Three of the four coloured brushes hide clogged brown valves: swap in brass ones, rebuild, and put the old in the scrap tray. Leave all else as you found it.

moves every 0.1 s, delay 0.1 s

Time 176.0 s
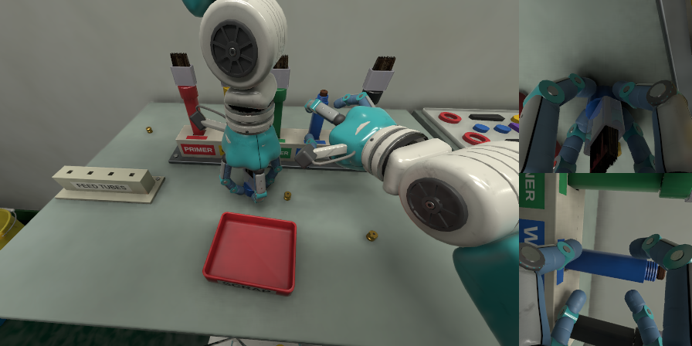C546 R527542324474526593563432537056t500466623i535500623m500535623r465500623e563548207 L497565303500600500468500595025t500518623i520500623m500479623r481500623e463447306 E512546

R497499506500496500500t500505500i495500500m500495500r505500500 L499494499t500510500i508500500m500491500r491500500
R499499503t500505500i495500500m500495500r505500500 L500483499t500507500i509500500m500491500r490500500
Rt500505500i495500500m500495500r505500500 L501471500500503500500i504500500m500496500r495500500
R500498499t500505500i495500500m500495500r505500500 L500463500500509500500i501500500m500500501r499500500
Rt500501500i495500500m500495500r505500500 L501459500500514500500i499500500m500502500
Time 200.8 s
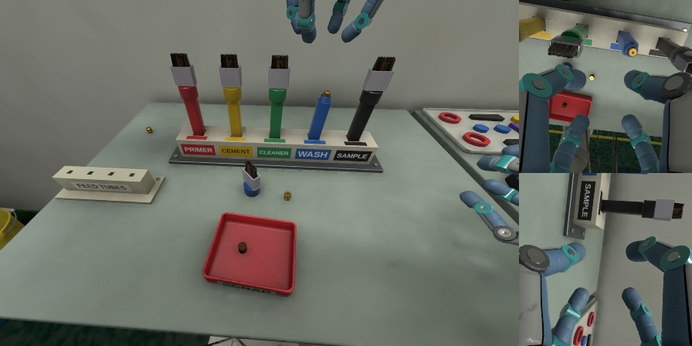C546 R566539288461526588557432546049t500469623i532500623m500532623r469500623e615524173 L517510319500600500562500578048t500531623i531500623m500469623r469500623e447452312 E512546

L462508470500484500500t500492498i490500498m500510497r510500498
L467524474500484500500t500499500i499500500m500502500r501500500
L473536479500485500500t500496499i494500499m500507499r506500499
L482544486499485500500t500503501i503500501m500497501r497500501
L489547491499485500500t500502501i502500501m500497501r498500501
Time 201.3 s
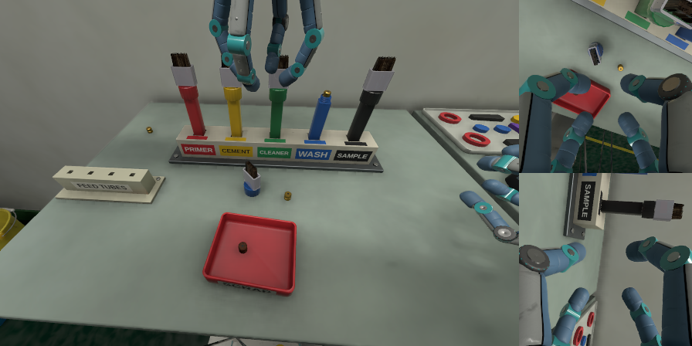C546 R566539288461526588557432546049t500469623i532500623m500532623r469500623e615524173 L500521306500600501537499593037t500526622i525500622m500476622r475500622e430453314 E512546

L493549494500485500500
L496545497501486500500
L498536498500491500500
L499524499
L500512499500499500500
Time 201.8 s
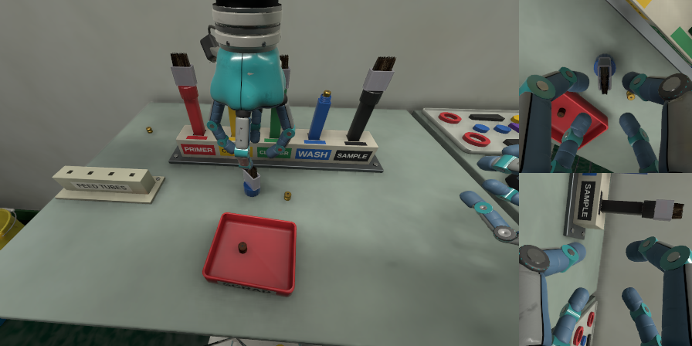C546 R566539288461526588557432546049t500469623i532500623m500532623r469500623e615524173 L497545304500600500515500599043t500528623i528500623m500472623r472500623e429467315 E512546

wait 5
L500498500
hold
hold
hold
L499508500
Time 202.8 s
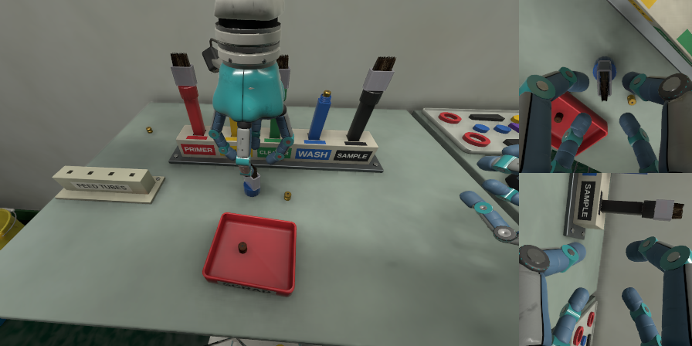C546 R566539288461526588557432546049t500469623i532500623m500532623r469500623e615524173 L497547304500600500515500599043t500528623i528500623m500472623r472500623e430470315 E512546

L499518500
L499524499
L500525500
L500524500
L500521499
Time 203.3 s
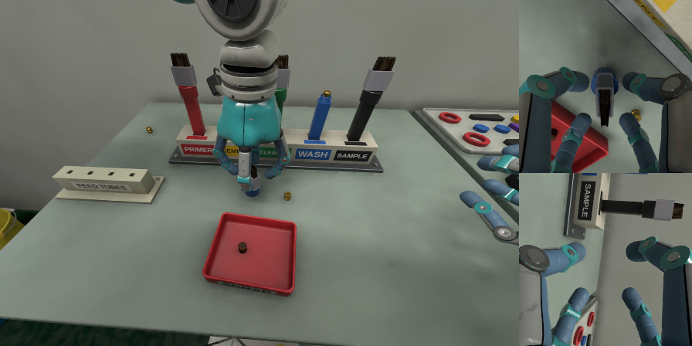C546 R566539288461526588557432546049t500469623i532500623m500532623r469500623e615524173 L497556304500600500514500599043t500528623i528500623m500472623r472500623e431476314 E512546

L500516499
L500512499
L499506500
hold
hold
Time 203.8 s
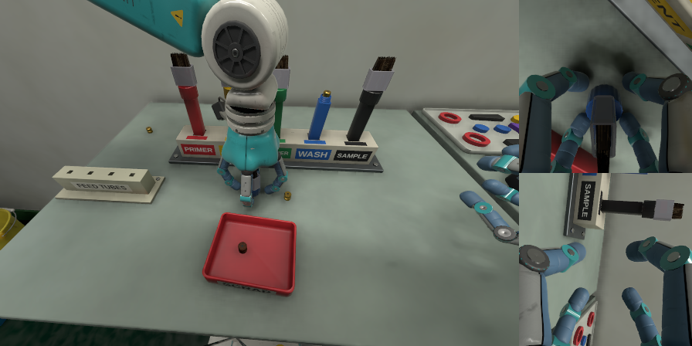C546 R566539288461526588557432546049t500469623i532500623m500532623r469500623e615524173 L497565304500600500514500599043t500528623i528500623m500472623r472500623e432481313 E512546

Lt500495500i495500500m500504500r504500500
hold
Lt500495500m500505500r504500500
Lt500495500i495500500m500505500r504500500
Lt500495500i495500500m500505500r504500500
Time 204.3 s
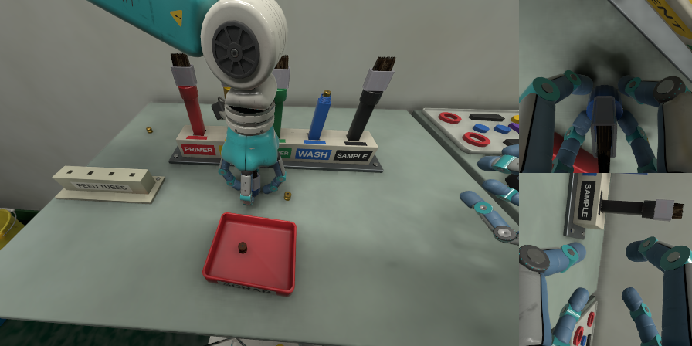C546 R566539288461526588557432546049t500469623i532500623m500532623r469500623e615524173 L497565304500600500514500599034t500523623i523500623m500476623r476500623e432481313 E512546

Lt500495500i495500500m500505500r504500500
Lt500495500i495500500m500505500r504500500
Lt500495500i495500500m500505500r504500500
Lt500500499i499500500m500499500r505500500
Lt500494497i492500496m500508496r507500497
Lt500483491i477500487m500523487r521500488
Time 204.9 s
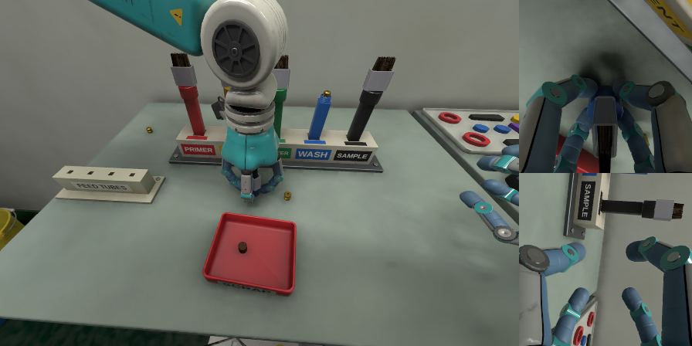C546 R566539288461526588557432546049t500469623i532500623m500532623r469500623e615524173 L497565304500600500514500599025t500519624i519500624m500480624r480500624e432481313 E512546

Lt500474484i466500475m500534476r532500477
Lt500473482i464500472m500536473r535500474
Lr534500475
Li465500473m500535474
hold
L500495499
L500489499
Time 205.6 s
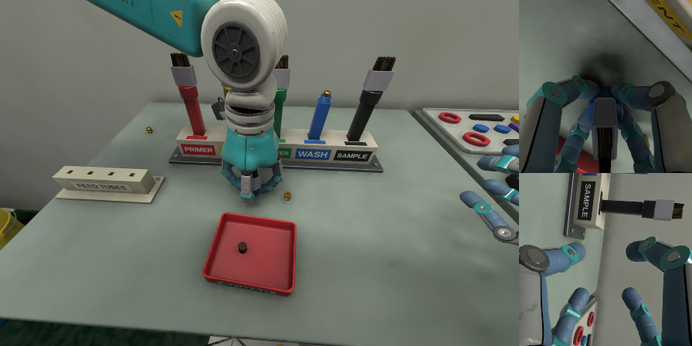C546 R566539288461526588557432546049t500469623i532500623m500532623r469500623e615524173 L497565304500600500514500599021t500516623i517500622m500482622r482500622e432481313 E512546

L500479500500498500500e499484503
L501469501500495500500
L502460500500490500500
L502453501500485500500
L503449502500482500500
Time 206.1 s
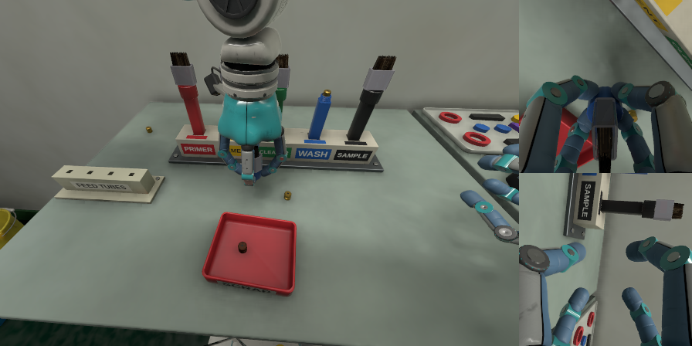C546 R566539288461526588557432546049t500469623i532500623m500532623r469500623e615524173 L498552304500600500507500600021t500516623i517500622m500482622r482500622e430473315 E512546

L505449503500481500500
L509450505500482500500
L512451508500482500500
L517455513500482500500
L523461518500482500500
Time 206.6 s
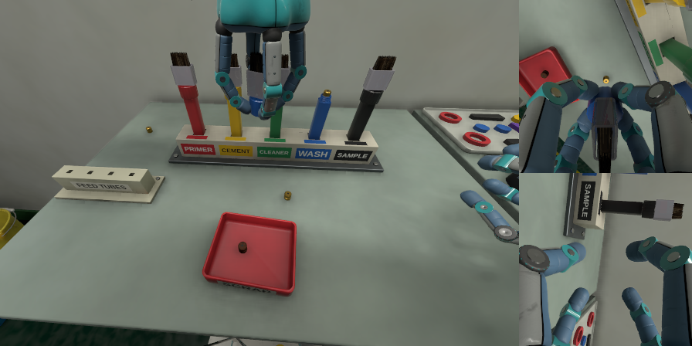C546 R566539288461526588557432546049t500469623i532500623m500532623r469500623e615524173 L501525307500600500473500596021t500516623i517500622m500482622r482500622e430458315 E512546

L530472523500482500500
L536486527501482500500
L538497529501482500500
L536505528500483500500
L528509522501487500500
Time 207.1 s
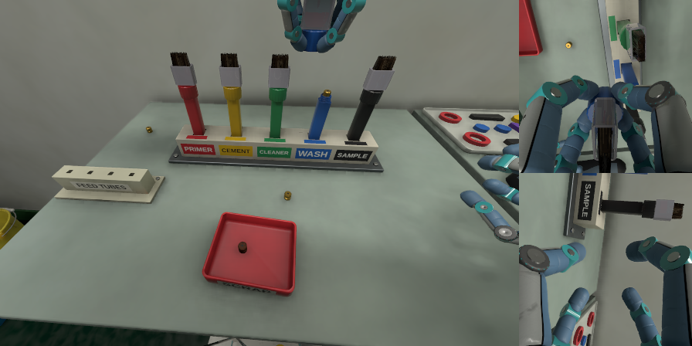C546 R566539288461526588557432546049t500469623i532500623m500532623r469500623e615524173 L518514320500600500442500581021t500516623i517500622m500482622r482500622e446453313 E512546

L517513513501493500500
L508511507
hold
L500500500
hold
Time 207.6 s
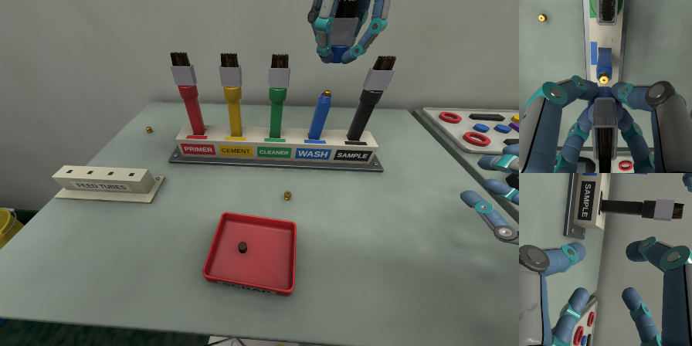C546 R566539288461526588557432546049t500469623i532500623m500532623r469500623e615524173 L527519327499600500432500573021t500516623i517500622m500482622r482500622e457458310 E512546

hold
hold
L500506500t500472480i463500469m501537471r536500471
L501513499500499499500t500471478i461500466m501539468r538500468
L501516499
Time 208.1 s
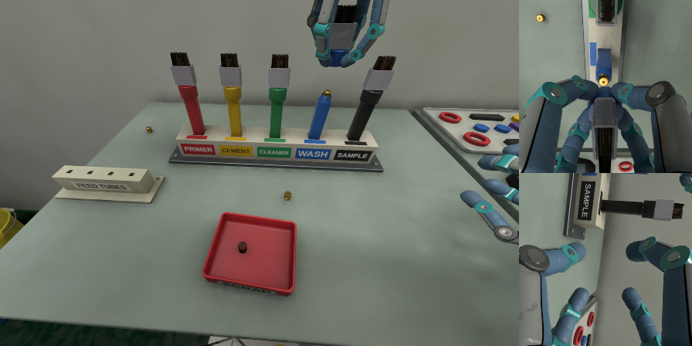C546 R566539288461526588557432546049t500469623i532500623m500532623r469500623e615524173 L527521327500600500432500573021t500516623i517500622m500482622r482500622e457458310 E512546

L501515499500499500500m501540467
L501514499
L501513499
L500510499
L500507499
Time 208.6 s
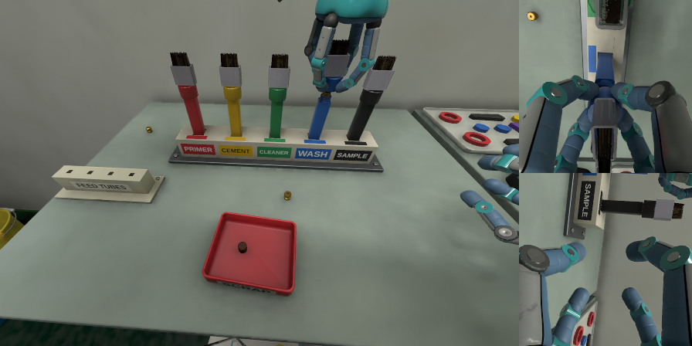C546 R566539288461526588557432546049t500469623i532500623m500532623r469500623e615524173 L527530327500600500431500572020t500516622i517500622m500482622r483500622e458463310 E512546

L500506499
L499505500500501500500
L498502500500506500500
L497502500500514500500
L498502500500531500500
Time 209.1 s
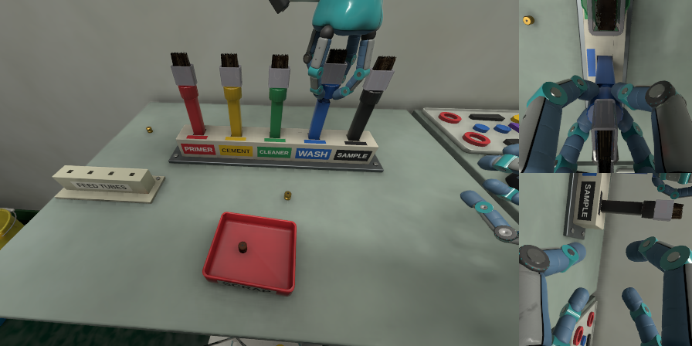C546 R566539288461526588557432546049t500469623i532500623m500532623r469500623e615524174 L527532327500600500436500577020t500516622i517500622m500482622r483500622e458465310 E512546

L499500500500546500500
L500500500500554501500
L500500500499557501500
L500500499499556501500
L500500499499556500500
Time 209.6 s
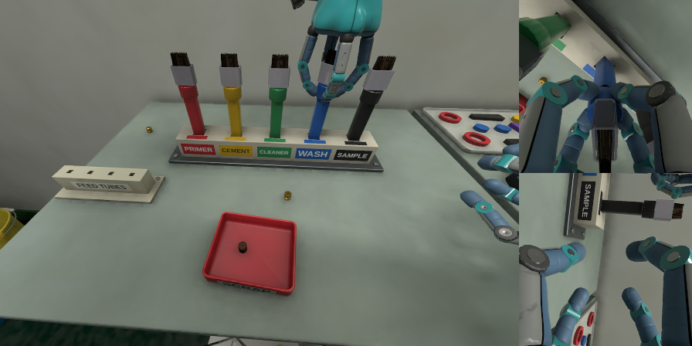C546 R566539288461526588557432546049t500469623i532500623m500532623r469500623e615524173 L527532327500600500519500598020t500516622i517500622m500482622r482500622e457466310 E512546

L500500499499556500500
L500500500500557500500
L500500499500556500500
L499500499499556501500
L499500500499557501500
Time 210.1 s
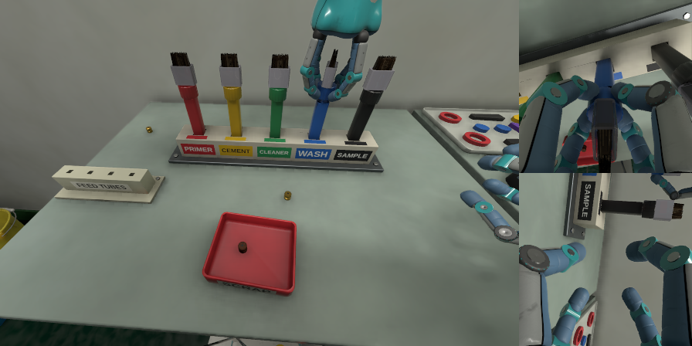C546 R566539288461526588557432546049t500469623i532500623m500532623r469500623e615524173 L527532327500600500594500533020t500516622i517500622m500482622r483500622e457466310 E512546

L500500500500556501500
L499500500500557500500
L499500499499557501500
L499500500499556501500
L500500500500556501500i461499466m501540467r538499467
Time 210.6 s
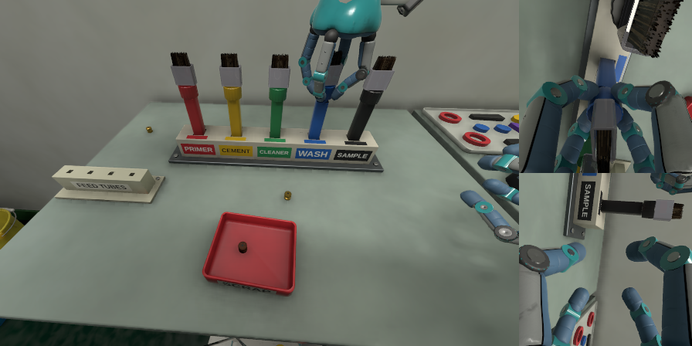C546 R566539288461526588557432546049t500469623i532500623m500532623r469500623e615524173 L527532327500600500576500435020t500516622i517500622m500482622r482500622e457467310 E512546

L499500500500556501500
L499500500499556501500
L499500500499556501500
L500500500500556500500
L500500500500556500500t500471479i461499466m501540467r538499467
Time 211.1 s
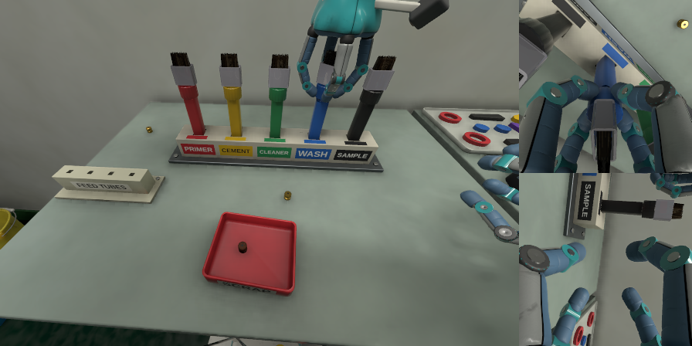C546 R566539288461526588557432546049t500469623i532500623m500532623r469500623e615524173 L527532327500600500483500402020t500516622i517500622m500482622r483500622e457467310 E512546

L500500500500553501500i461499466m501540467r538499467
L500500500500534501500i461499466m501540467r538499467
Li461499466m501540467r538499467
Li461499466m501540467r538499467
Li461499466m501540467r538499467
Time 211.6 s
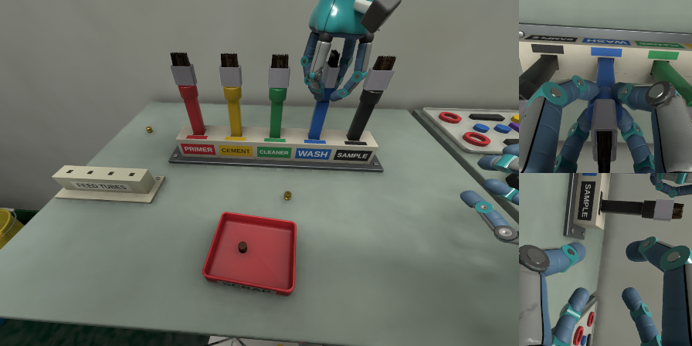C546 R566539288461526588557432546049t500469623i532500623m500532623r469500623e615524173 L527532327500600500429500429022t500517623i517500622m500481623r482500622e457468310 E512546

Lt500477486i468499477m501533478r531499478
Lt500492496i487499494m501513494r512499494
Lt500501500i501500500m500499500r499500500
Lt500502500i502500500m500498500r498500500
Lt500503500i503500500m500497500r498500500
Lt500503500i503500500m500497500r497500500
Lt500505500i505500500m500495500r495500500
Lt500505500m500497500
Lr498500500
Lr499500501
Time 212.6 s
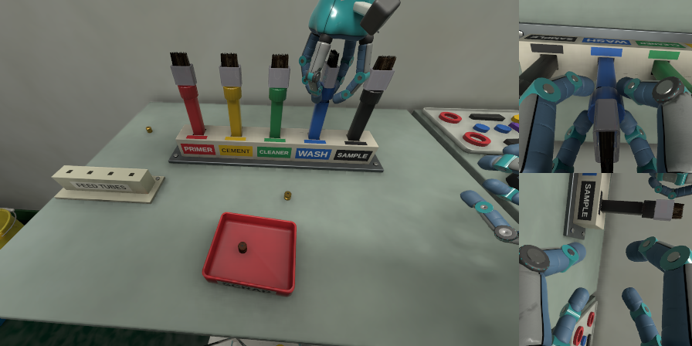C546 R566539288461526588557432546049t500469623i532500623m500532623r469500623e615524173 L527533327500600500429500429034t500523623i523500623m500476623r476500622e457468310 E512546

L500499500500497500500
L500499500500477500500
L500499499500456499500
L500498499501446499500
L499498500501445500500
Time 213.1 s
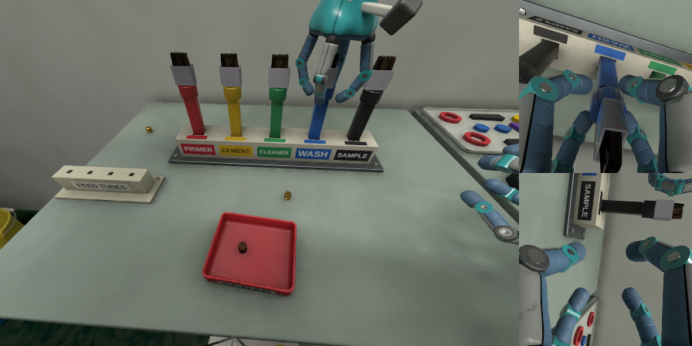C546 R566539288461526588557432546049t500469623i532500623m500532623r469500623e615524173 L527533327500600500457500410036t500525623i524500623m500476623r475500623e457468310 E512546

L499498500501444500500
L500499499500445499500
L500499499500444499500
L499499499501444499500
L500499499501444500500
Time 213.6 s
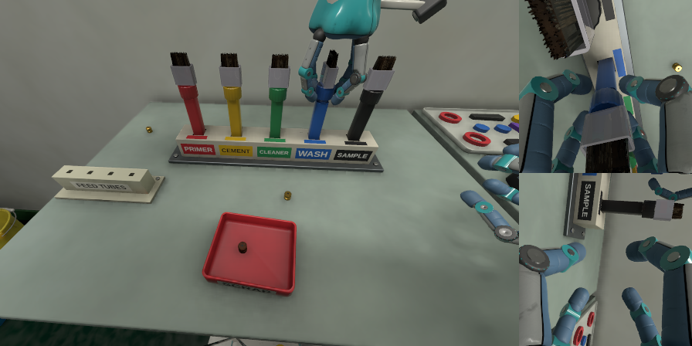C546 R566539288461526588557432546049t500469623i532500623m500532623r469500623e615524173 L527533327500600500556500417036t500525623i524500623m500476623r475500623e457467310 E512546

L500499500501445500500
L500499500501444500500
L500499499501444499500
L500498499501444499500
L499498500500444499500
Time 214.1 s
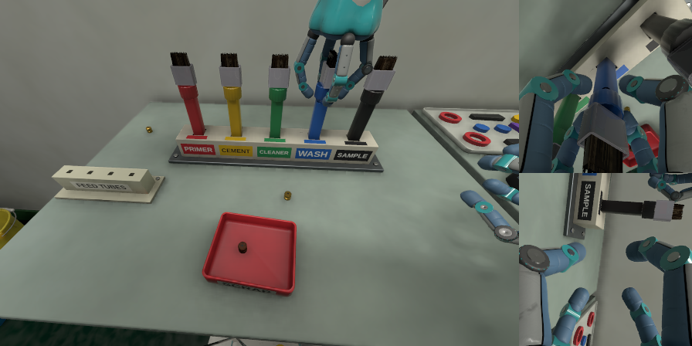C546 R566539288461526588557432546049t500469623i532500623m500532623r469500623e615524173 L527533327500600500600500506036t500525623i524500623m500476623r475500623e457467310 E512546

L500499500500444499500
L500499499501444500500
L500498499501445500500
L500498499501444499500
L500499500501444499500
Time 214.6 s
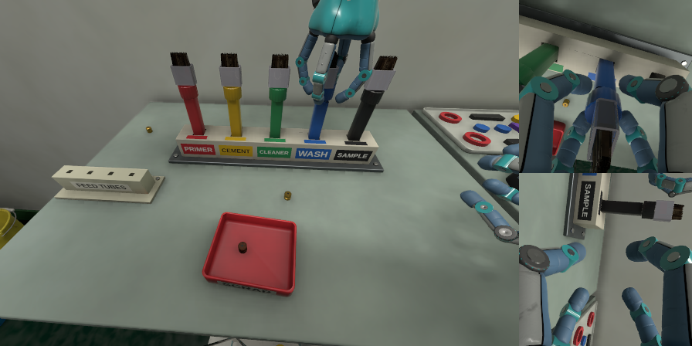C546 R566539288461526588557432546049t500469623i532500623m500532623r469500623e615524173 L527533327500600500545500589036t500525623i524500623m500476623r475500623e457466310 E512546

L499499500500444500500
L500499499500445500500
L500499499501445500500
L500499499501445499500
L500498499501447499500
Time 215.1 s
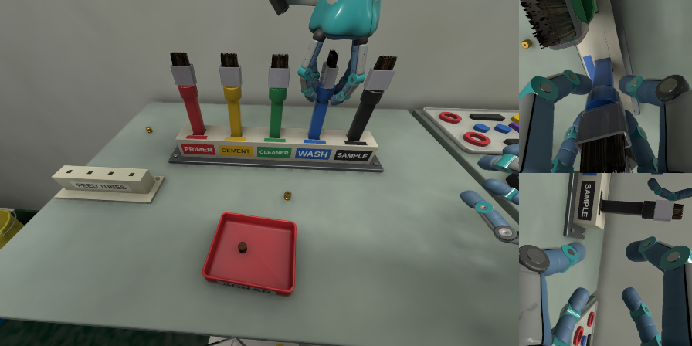C546 R566539288461526588557432546049t500469623i532500623m500532623r469500623e615524173 L527533327500600500446500584036t500525623i524500623m500476623r475500623e458465310 E512546

L499498500500467500500
L500499500500488500500
L500499499
hold
Lt500497501i497500501m500503501r504500500
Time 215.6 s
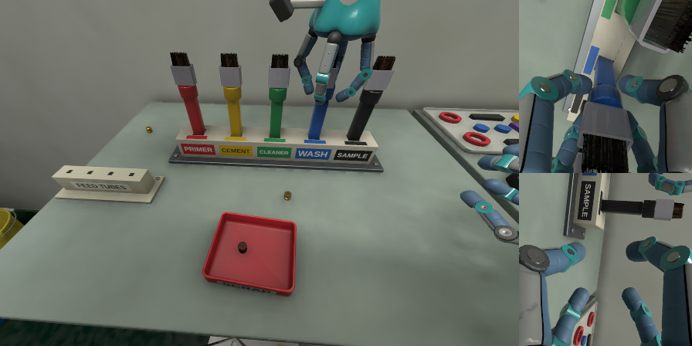C546 R566539288461526588557432546049t500469623i532500623m500532623r469500623e615524173 L527533327500600500412500547036t500525623i524500623m500476623r475500623e458465310 E512546

L499497499500501500500t500496501i496500501m500504501r505500500
L499496499500502500500t500495500m500504500r505500500
L500496499500503500500t500494500i494500500m500506500r505500500
L500497500500507500500t500494500i494500500m500506500r505500500
L500498500500525500500t500495500i494500500r506500500
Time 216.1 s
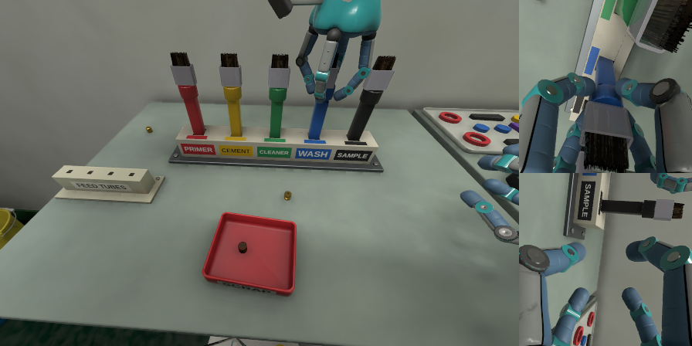C546 R566539288461526588557432546049t500469623i532500623m500532623r469500623e615524173 L527532327500600500413500550027t500520623i521500624m500480623r480500623e457464310 E512546

L500499499499545500500t500493497i490500496m500509496r510500496
L500499499499553501500t500481488i473500482m500526483r527500483
L500499499500556501500t500472479i461500467m500538468r538500468
L500499499500556500500t500470477i459500463m500540464r540500464
L499499500499556500500m500539466
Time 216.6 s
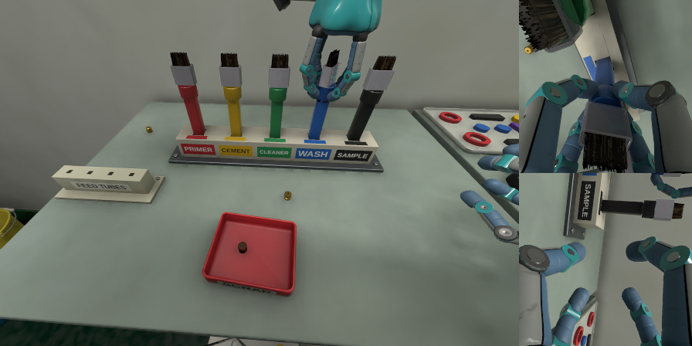C546 R566539288461526588557432546049t500469623i532500623m500532623r469500623e615524173 L527532327500600500472500596021t500517623i518500623m500483623r483500623e457465310 E512546

L499498500499556501500i460500465r539500466
L500498499500556501500
L500499499500555500500
L500499499499556500500
L500499500499556500500
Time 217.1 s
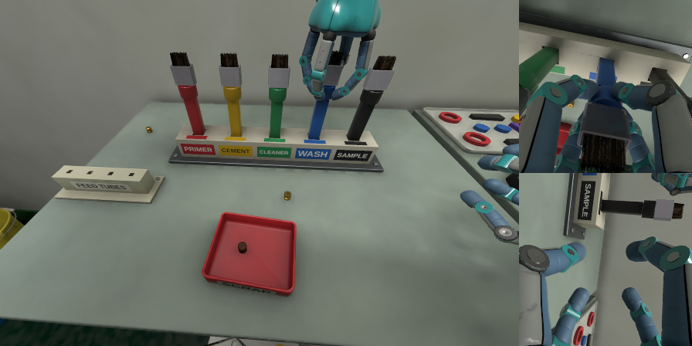C546 R566539288461526588557432546049t500469623i532500623m500532623r469500623e615524173 L526532327500600500569500573020t500516622i518500623m500483623r483500623e457466310 E512546

L500498500500556500500
L500498499500556501500
L500498499500557501500
L500499500500556500500
L499499500499555500500
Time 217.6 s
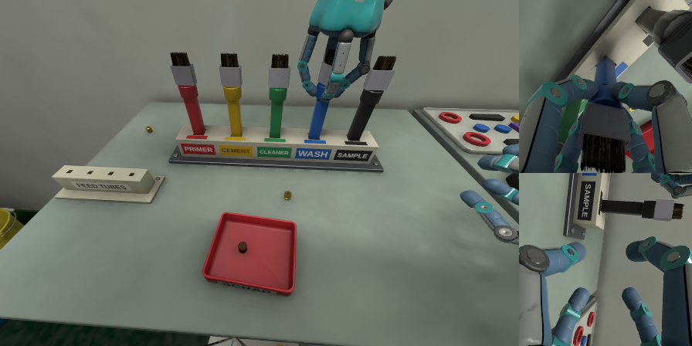C546 R566539288461526588557432546049t500469623i532500623m500532623r469500623e615524173 L527532327500600500597500476020t500516622i518500623m500483623r483500623e457466310 E512546

L499499499499556501500
L500499499500556501500
L500499500500556500500
L500499500499555500500
L500499499500555501500
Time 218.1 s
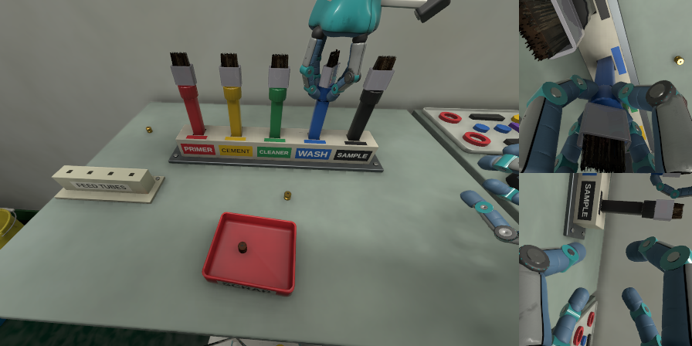C546 R566539288461526588557432546049t500469623i532500623m500532623r469500623e615524173 L527532327500600500529500404020t500516622i518500623m500483623r483500623e457467310 E512546

L500499499500556501500
L500498499499556501500
L500498500499552500500
L500498500500532500500
L500498499500512500500
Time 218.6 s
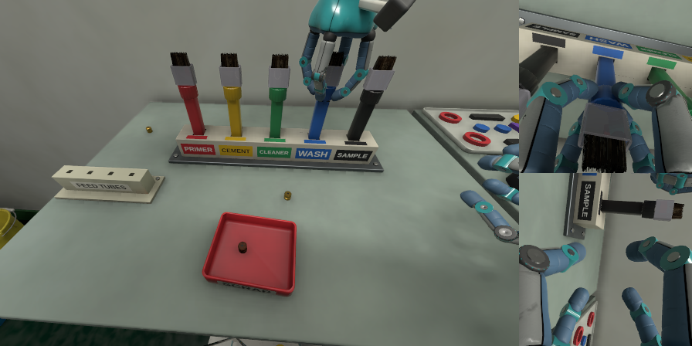C546 R566539288461526588557432546049t500469623i532500623m500532623r469500623e615524173 L527532327500600500434500425020t500516622i518500623m500483623r483500623e457467310 E512546

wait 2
Lt500477486i467500476m500533477r532500477
Lt500492496i487500494m500513494r513500494
Lt500501500i501500500m500499500r499500500
Lt500502500i502500500m500498500r498500500
Lt500503500i503500500m500497500r497500500
Lt500503499i503500499m500497499r497500499
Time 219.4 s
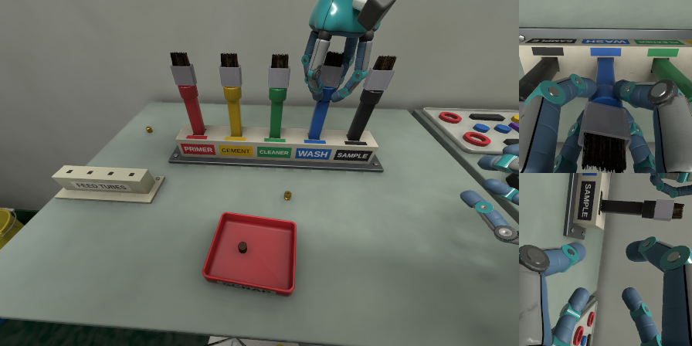C546 R566539288461526588557432546049t500469623i532500623m500532623r469500623e615524173 L527532327500600500426500433026t500519623i520500624m500480623r480500623e457467310 E512546

Lt500505500i505500500m500496500r495500500
Li504500500
Li502500500
hold
L499499500501496500500m500499500
L499499500501477500500
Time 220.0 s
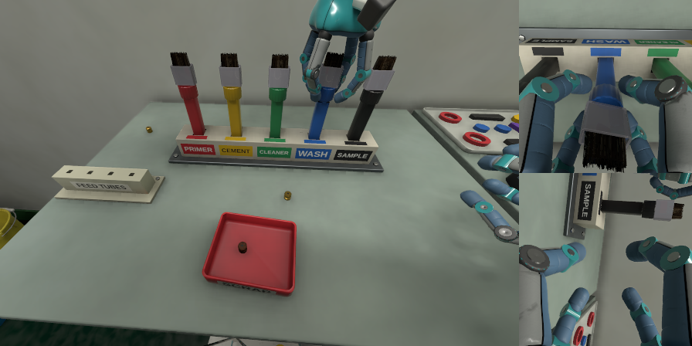C546 R566539288461526588557432546049t500469623i532500623m500532623r469500623e615524173 L527532327500600500426500433035t500524623i524500623m500476623r476500623e457467310 E512546

L500499500500456500500
L500499499500447499500
L500499499501444499500
L500499499501444500500
L500499499501444500500
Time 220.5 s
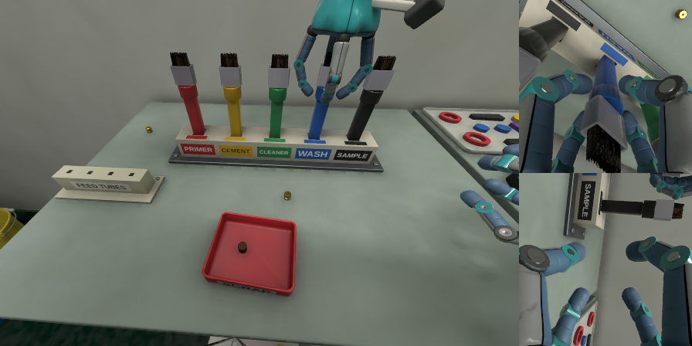C546 R566539288461526588557432546049t500469623i532500623m500532623r469500623e615524173 L527532327500600500492500400035t500524623i524500623m500476623r475500623e457467310 E512546

L500499499501444499500
L499498500501445499500
L499498500500444499500
L500499500500444499500
L500499499501444500500
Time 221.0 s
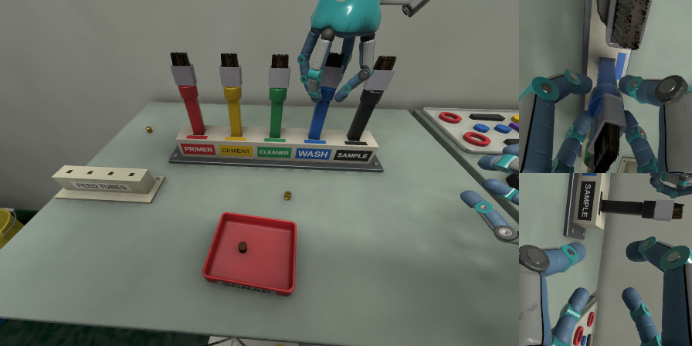C546 R566539288461526588557432546049t500469623i532500623m500532623r469500623e615524173 L527532327500600500582500443035t500524623i524500623m500475623r475500623e457467310 E512546

L500499499501445500500
L500498499501444499500
L500498500501444499500
L500499500500444500500
L500499499500444500500
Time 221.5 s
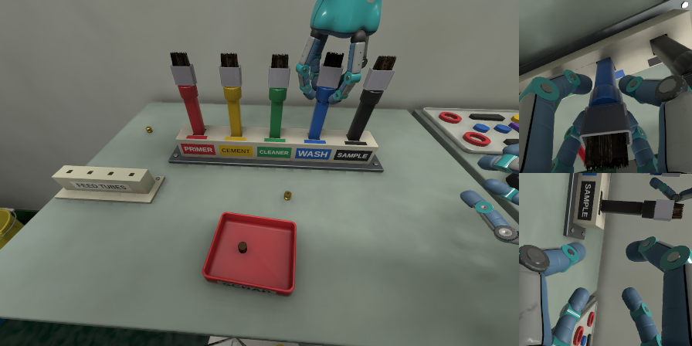C546 R566539288461526588557432546049t500469623i532500623m500532623r469500623e615524173 L527532327500600501591500542035t500524623i524500623m500475623r475500623e457466310 E512546

L500498499501444499500
L499498499501444499500
L499499500501445499500
L500499500500445500500
L500499499500444500500
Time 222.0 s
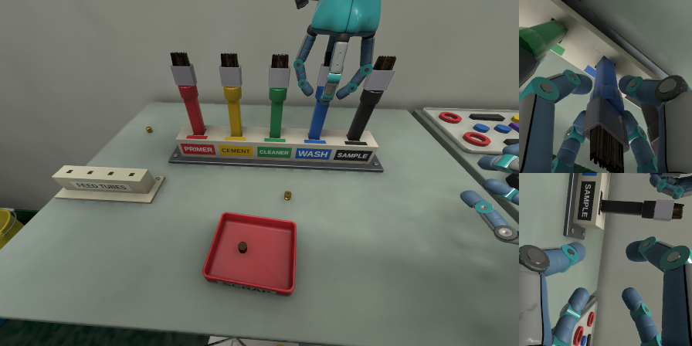C546 R566539288461526588557432546049t500469623i532500623m500532623r469500623e615524173 L527532327500600500510500600035t500524623i524500623m500475623r475500623e457465310 E512546

L500499499501444500500
L500499499501444499500
L500498499500448499500
L499498500500467500500
hold
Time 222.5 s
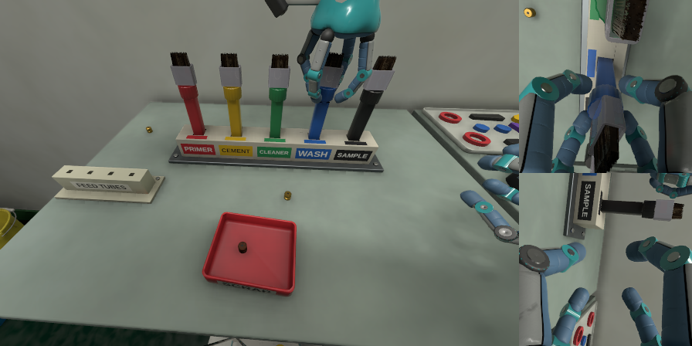C546 R566539288461526588557432546049t500469623i532500623m500532623r469500623e615524173 L527532327500600500420500560035t500524623i524500623m500475623r475500623e457464310 E512546

L500499499
L500499499500500500500
hold
Lt500496500i496500500m500504500r504500500
L500499499500501500500i495500500m500505500r505500500
L500499499500502500500t500496500m500505500r505500500
L500499499500503500500t500496500i495500500m500505500r505500500
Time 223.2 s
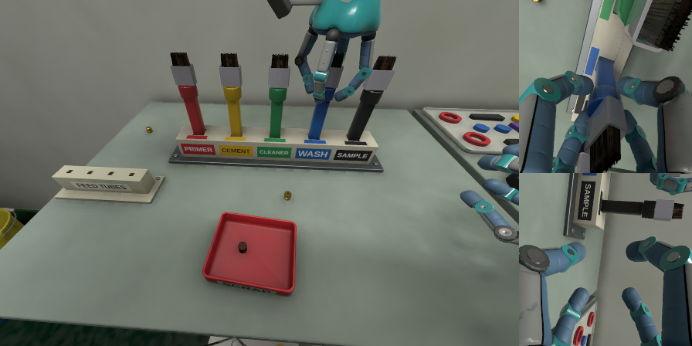C546 R566539288461526588557432546049t500469623i532500623m500532623r469500623e615524173 L527532327500600500414500552030t500522623i522500623m500478623r478500623e458464310 E512546

L500499500500507500500t500496500i495500500m500505500r505500500
L500499500500525500500t500496500i499500500m500503500r501500500
L500499499500545500500t500495498i490500496m500509496r510500496
L500499499500554500500t500483490i473500484m500526484r527500484
L500499499499555501500t500473481i461500469m500538469r539500469
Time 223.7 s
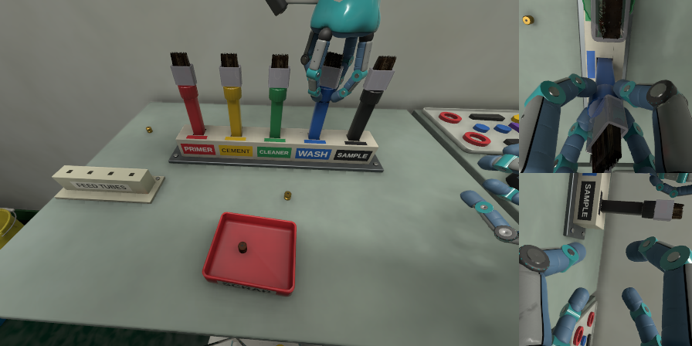C546 R566539288461526588557432546049t500469623i532500623m500532623r469500623e615524173 L527532327500600500439500580024t500518623i519500624m500481624r481500624e457464310 E512546

L500499499499556501500t500471478i460500464m500540464r541500464
L500498499500556500500t500472479i460500465m500540465r540500465
L499498500500556500500t500473481
L499498500500555501500r539500466
L500499500500556501500t500474481i461500466
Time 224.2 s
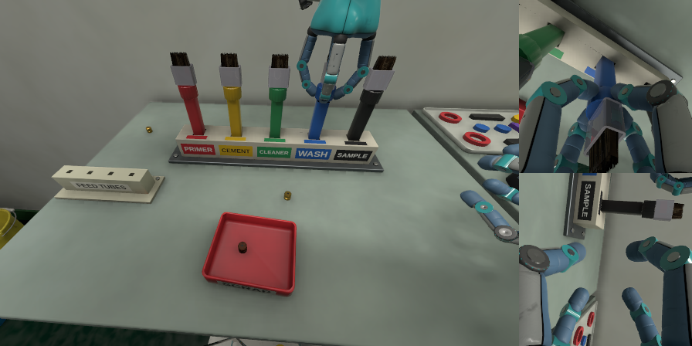C546 R566539288461526588557432546049t500469623i532500623m500532623r469500623e615524173 L527532327500600500538500593020t500515621i517500622m500482623r483500622e457465310 E512546

L500499499499556500500
L500498499499556500500
L500498500500555500500
L500499500500555500500
L500499499500556501500
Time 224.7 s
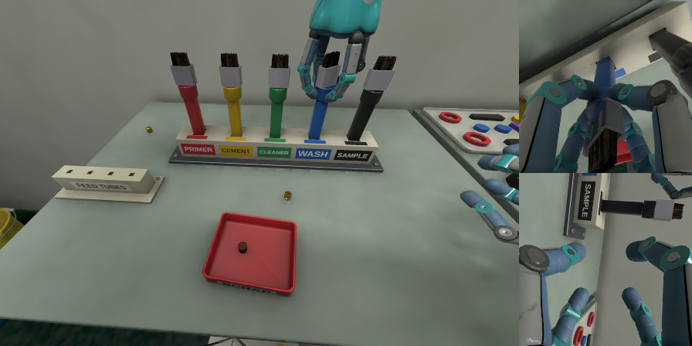C546 R566539288461526588557432546049t500469623i532500623m500532623r469500623e615524173 L527533327500600500599500514020t500515621i517500622m500482623r483500622e457466310 E512546

L500499499500556501500
L500499499499556500500
L500499500499556500500
L499498500500555500500
L500498499500555501500
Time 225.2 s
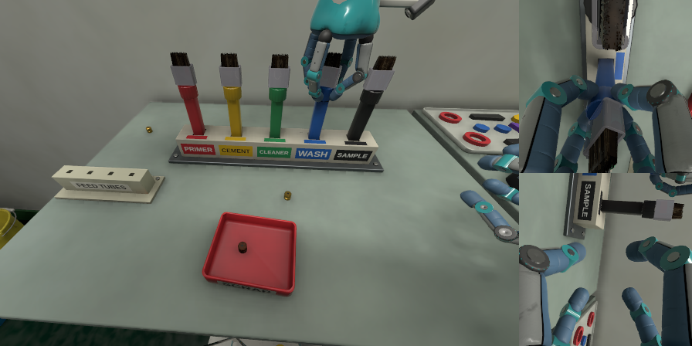C546 R566539288461526588557432546049t500469623i532500623m500532623r469500623e615524173 L527533327500600500562500421020t500515621i517500622m500482623r483500622e457467310 E512546

L500499499499556501500
L500499499499556501500t500475482i461499466r539499466
L500499499499556500500i461499466r539499466
L500499499499556500500i461498466r539498466
L500498500500552500500i461498466r539498466
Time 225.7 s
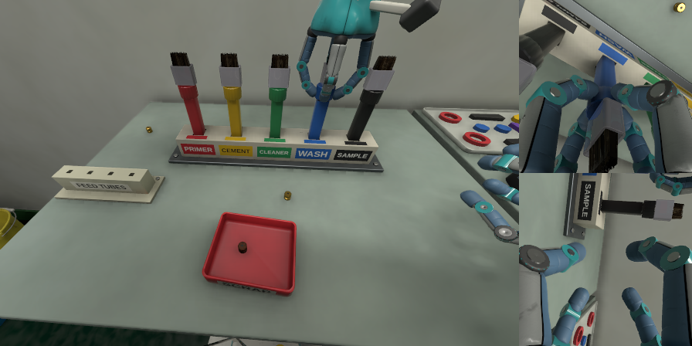C546 R566539288461526588557432546049t500469623i532500623m500532623r469500623e615524173 L527533327500600500464500407020t500515621i517500622m500482623r483500622e457467310 E512546

L500498500500533500500i461498466r539498466
Li461498466r539498466
Li461498466r539498466
Li461498466r539498466
Lt500480488i468498477m500534476r532498477
Lt500493496i487499494m500513494r513499494
